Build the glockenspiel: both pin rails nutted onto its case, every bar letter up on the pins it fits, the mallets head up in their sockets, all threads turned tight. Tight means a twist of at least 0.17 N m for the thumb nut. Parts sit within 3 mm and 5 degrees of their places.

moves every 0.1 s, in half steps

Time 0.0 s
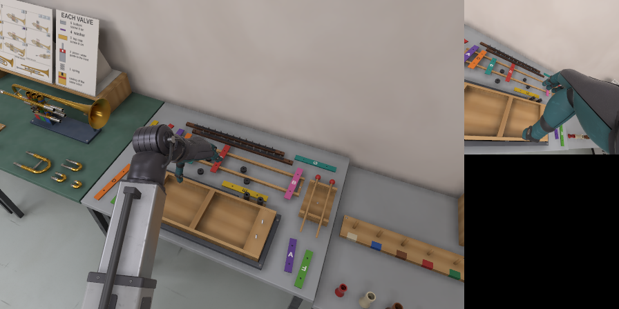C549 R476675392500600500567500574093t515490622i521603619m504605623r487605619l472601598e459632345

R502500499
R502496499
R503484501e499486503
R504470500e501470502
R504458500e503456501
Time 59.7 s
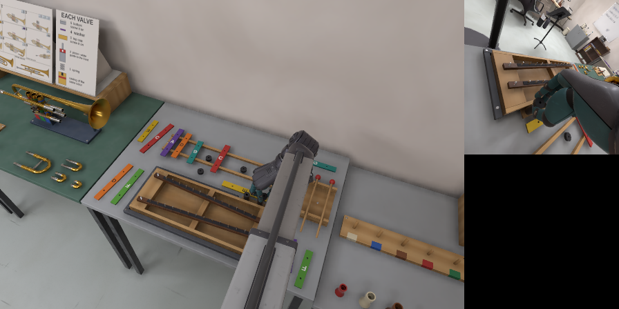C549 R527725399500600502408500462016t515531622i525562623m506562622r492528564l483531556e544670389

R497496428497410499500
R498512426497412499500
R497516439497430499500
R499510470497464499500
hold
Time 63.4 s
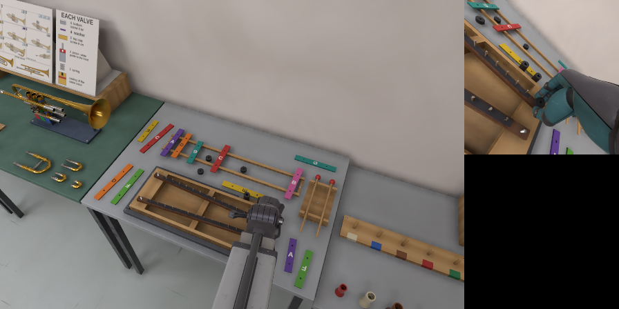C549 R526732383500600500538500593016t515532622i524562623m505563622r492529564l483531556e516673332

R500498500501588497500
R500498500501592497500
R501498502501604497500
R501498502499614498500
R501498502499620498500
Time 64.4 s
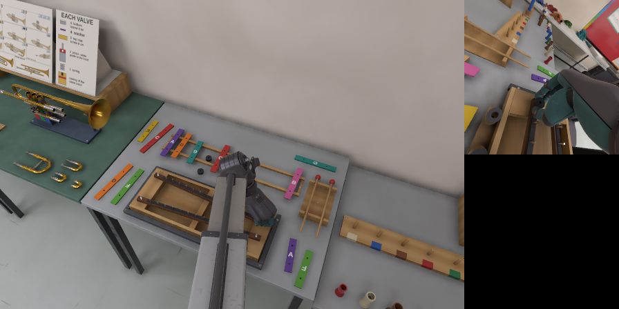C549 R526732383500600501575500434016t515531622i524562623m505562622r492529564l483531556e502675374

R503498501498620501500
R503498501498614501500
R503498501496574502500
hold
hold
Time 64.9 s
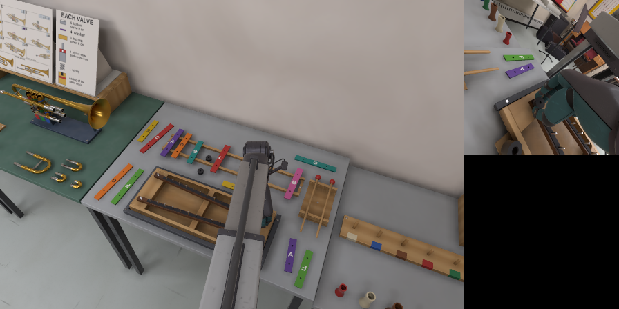C549 R526731383500600499510499400016t515531622i524562623m505562622r492529564l483531556e516676387

hold
R502498499503500501500t501508498i499495499m500495499
R502498499503498501500t500501500i500501500m501500500r500499500
R502494499500486500500t500499500m500501500r500500501
R503490501500466500500r500500499
R503488501500430500500t500500499i500501500m500501500r500500499
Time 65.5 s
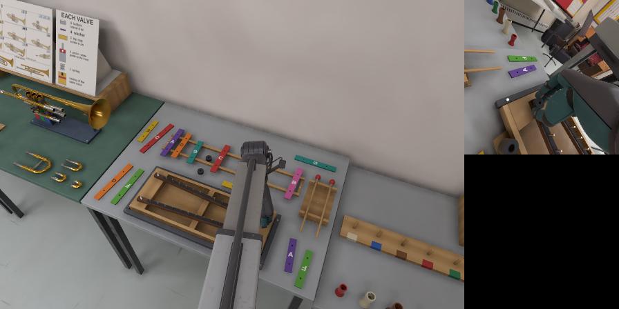C549 R526731383500600500517500401020t515529622i524564623m506564623r492529564l483531556e514675385

R500488500500398500500t500499500r500501500
R500492500500384500500t500496500i500504500m500503499
R500496500500380500500i500503500
R500498500502378499500r499500503l500500502
R499500498502376499500l500500508
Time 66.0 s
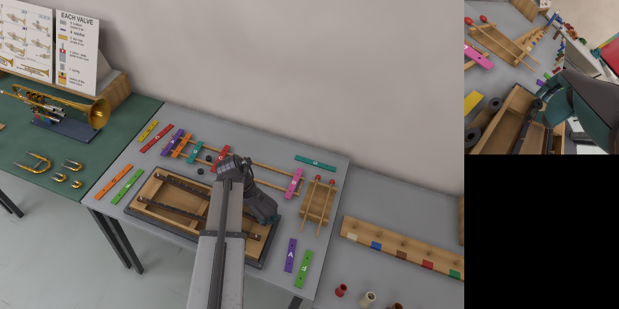C549 R526729384499600500589501455026t515526622i524567623m505568622r493530565l483531556e499673366

R499500498502378499500i499501500m501501501r499499507l500500510
R501500497502378499500t500501500r500499507l500500505
R501498497503380501500r500500505l500500505
R501498497503380501500r500501503l500500504
R501500497503394501500l500500504
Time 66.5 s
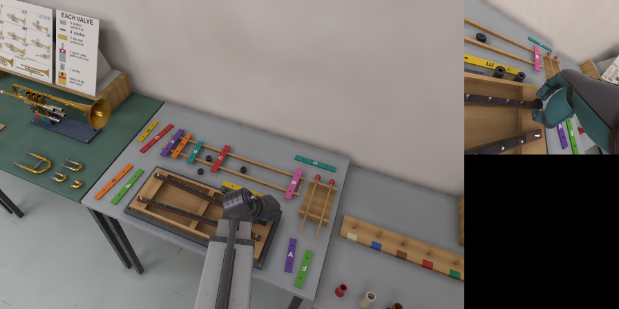C549 R526729383500600499581501559027t515526622i523568623m506569623r492529574l482531566e505671339

R501500497503408501500r500501502l500501502
R504498498504414503500r500501502l500501502
R504498500504414503500l500501502
R504498500502414504500r499501501l500501502
R504500500501408502500
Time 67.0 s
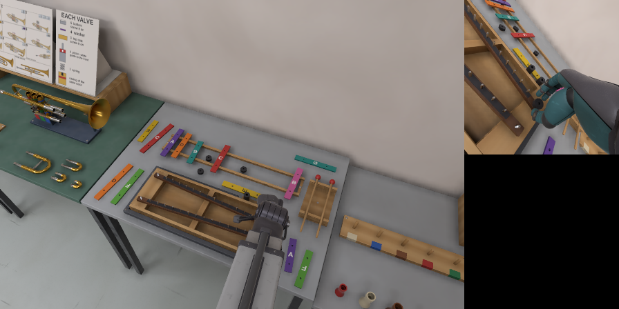C549 R526729383501600499510501599027t515527622i523568623m506569623r492531578l482532569e521671333

R504500500502394504500
R505500502500384504500
R505498502500378504500
R505498502500378504500
R504498500500380504500
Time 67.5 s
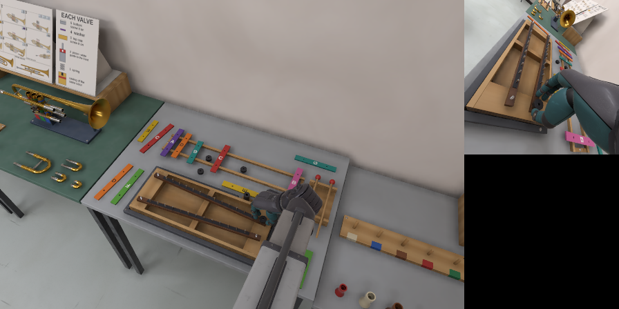C549 R526729383501600501416501554027t515527622i523568623m506569623r491531578l482532570e541673348

R504500500497378504500
R504500503496380502500
R504504503496380502500
R503510501496380502500
R503510501496400502500
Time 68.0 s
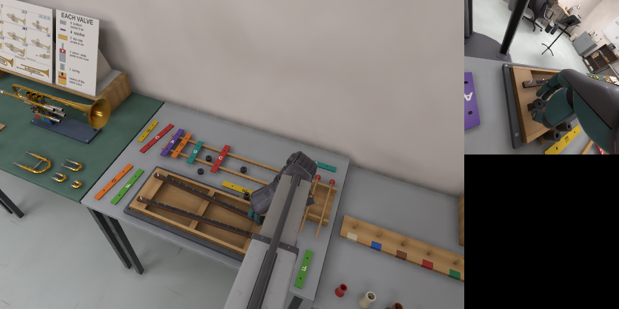C549 R526730383500600502413501451027t515527622i523568623m506569623r491531579l482532570e541675376

R503504501496446502500
R503500501
hold
hold
Rt500503500i500498500m500496500
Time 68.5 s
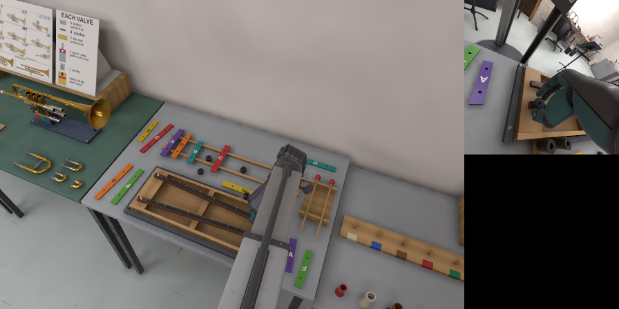C549 R526731383499600500427500432027t515527622i523568623m506569623r491531579l482532570e538676381

Rt500505500i500496500m500494500
Rt500505500
Rt499500500i500496500
Rt500506498i500499500m500496499r500500499
Rt501514495i499496499m500493497r501499496l501499497
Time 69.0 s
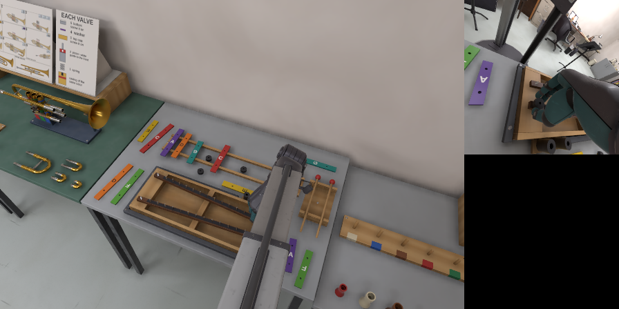C549 R526731383499600500427500432020t515529622i523564623m506564624r491531578l482532570e538676381

Rt502520493i499493498m499490496l502499496
Rr500499496
R502500499502520499500t502519493i499493498m499489495r500499496l502500496
R501500497502564499500r500499496l501499496
R501500497500598500500t501519493r500499496l501499496
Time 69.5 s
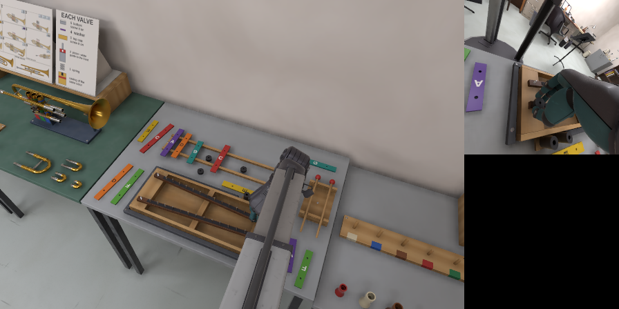C549 R526731383500600501415501448017t516531622i523563622m506563623r492530573l483531564e541675377

R501500497500612500500m500490496r500499496l501499496
R501500497500616500500r500499496
R499498498503614501500t502519493r500499496l500500498
R499498498503616501500r500499496l500501498
R499500498502614499500
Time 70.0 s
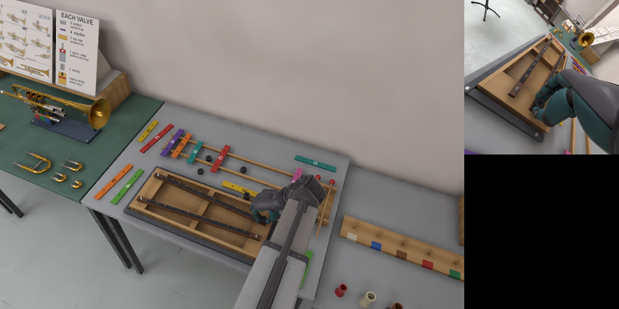C549 R526731383500600500411500545017t514531622i523562622m506563623r492528568l483530559e543675352

R499500498502616499500t503519493r500500497l500501499
R499498498502616499500
R501498497504610498500
R501500497504598498500t504518494i499495499r500501498l501500500
R499498498501590497500
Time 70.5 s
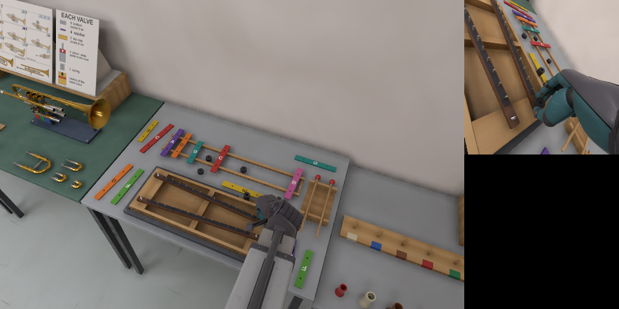C549 R526731383500600499481501598016t514532622i523563622m506564623r492528566l483531557e526673333

R500498500501586497500t504515494i499493498r500501497
R498500501502582499500t503513495i499493498m500489496
R498498501502584499500t503512496
R500498500499592498500i499494499
R501498502501600497500t504515495i499493499m500487495
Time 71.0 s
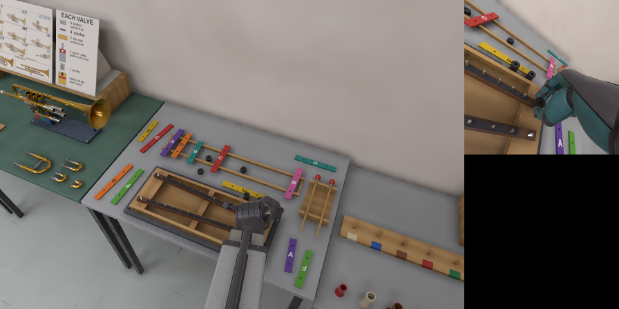C549 R526731383499600500562501578017t514532622i523564622m506565623r492529564l483531556e509673336

R502498504501608497500
R502498504499612498500t503514495m500489496
R504498503499614498500t503512495i499494498m499490496
R504498503499616498500t503511497i499495499m499491497
R503498501497616499500t503511497i499496499
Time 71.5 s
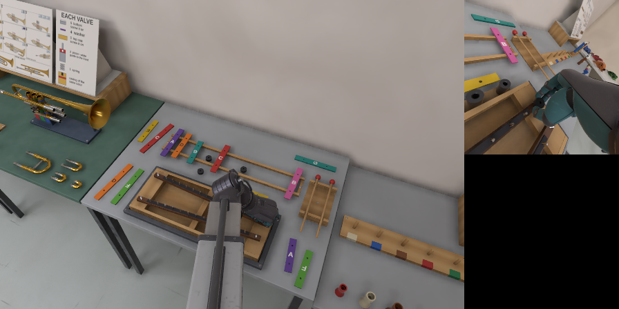C549 R526731383499600502600501501017t515532622i523563623m506564623r492529564l483531556e498674357

R503498501497614499500t502512496i499495499m500490496
R504498503497614499500
R503498501498614501500t501510497i499495499m500491497
R504498500499616503500i499496499m500492497
R504498500499612503500
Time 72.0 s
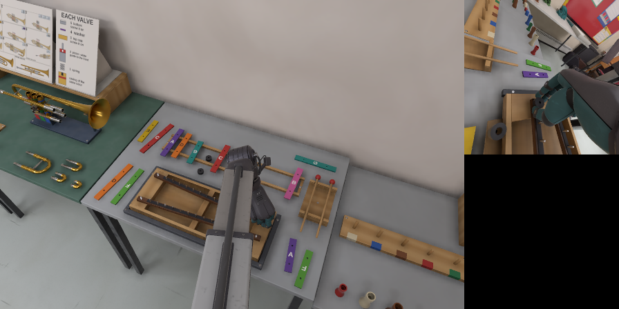C549 R526731383500600502543501410017t516531622i523564623m506564623r492529564l483531556e508675382

R504498500496580502500t501510497
R503498501496534502500t501509497
Ri500497499
hold
Rt501508497m499493497
Rt500503499i499499500m500497499r500500499
Rt500499500i499500500m501500500r500500499l500500499
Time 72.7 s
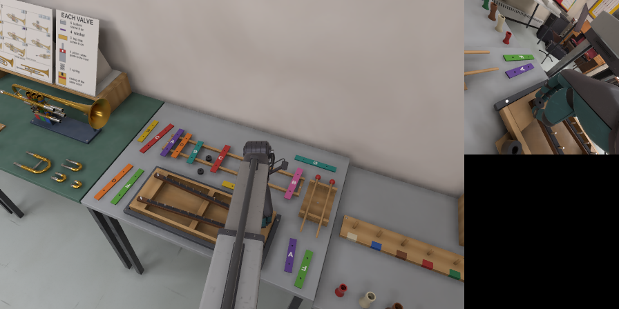C549 R526731383500600500509500400018t516531622i524564622m506564623r492529564l483531556e517676386

R502496499500488500500i500501500m500501500r499500500l499500500
R502492499500470500500t500499500i500501500r499500500l500500501
R502490499500438500500i500501500m500501500r500500501l501500501
R500490500500404500500t500498500i500502500m500502500r501500500l501500500
R500494500500386500500t500496500i500503500m500503500
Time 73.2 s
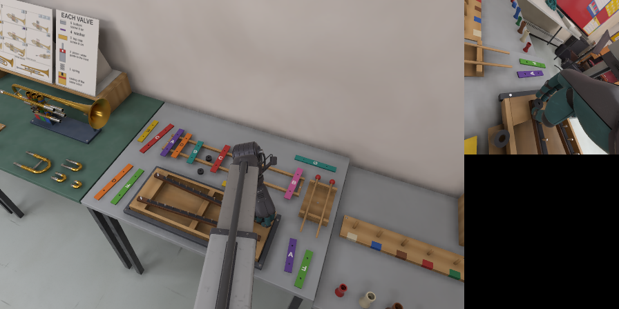C549 R526730383500600500549500413022t515529622i523566623m506567624r492529565l483531556e508674381

R500496500500380500500t500497500l500500501
R500498500502380499500i500501500r499500504l500500502
R500498500502378499500r499501509l499500508
R499498498502378499500m500500499l500499508
R501500497502378499500r499502508l499501510
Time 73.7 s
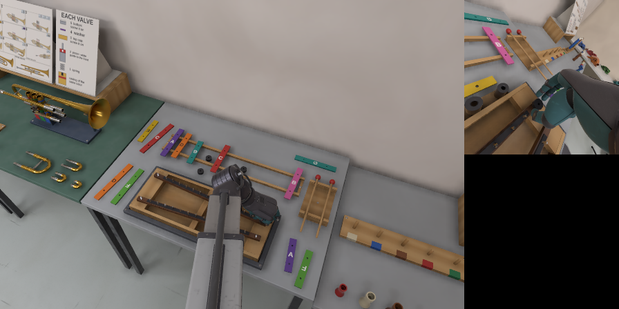C549 R526729384499600499600501504027t515526622i523568623m506569623r492529572l483530563e498672355

R501500497503380501500l500502507
R499500498503380501500i500501500l500501503
R501500497503390501500r500501501l500501502
R503498496503404501500l500501502
R504498498503412501500
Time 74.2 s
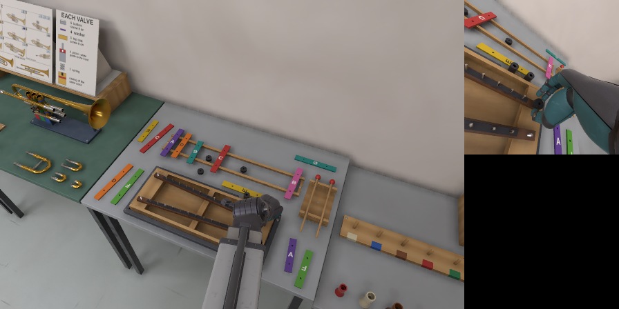C549 R525729383500600499550501587028t515526622i523569623m506569623r491532578l482532569e511671334

R504498500503416501500
R506500499502416504500
R504500500502414504500
R504500500502400504500
R504498500502388504500
